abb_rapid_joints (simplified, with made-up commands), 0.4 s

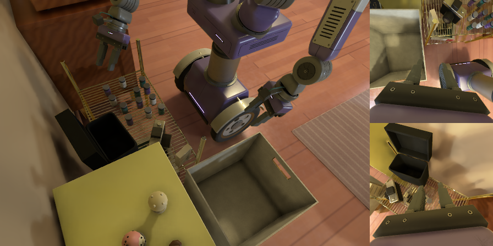R joints 3 59 25 95 64 -22 67, 609 47 734, 59 34 -73, 61 -78 12, 34. L joints 61 17 -1 124 31 26 73, 261 452 712, 32 -17 -93, -27 -96 9, 44. Torso joints 59. Camera 677 674 1287, -30 -44 -85, -87 49 6
T_ROB_R: MoveAbsJ [2.7,58.7,25.2,94.9,64.4,-21.5,67.1], v10, fine, tool0;
T_ROB_R: g_MoveTo 34.1;
T_ROB_L: MoveAbsJ [61.3,16.6,-1.3,123.7,30.7,25.8,73.3], v10, fine, tool0;
T_ROB_L: g_MoveTo 43.9;
Set_torso [58.6];

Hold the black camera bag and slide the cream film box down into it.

T_ROB_R: MoveAbsJ [-3.4,72.0,27.5,79.8,63.0,-33.2,78.6], v200, fine, tool0;
T_ROB_L: MoveAbsJ [76.0,23.0,11.3,129.2,44.4,9.0,61.7], v200, fine, tool0;
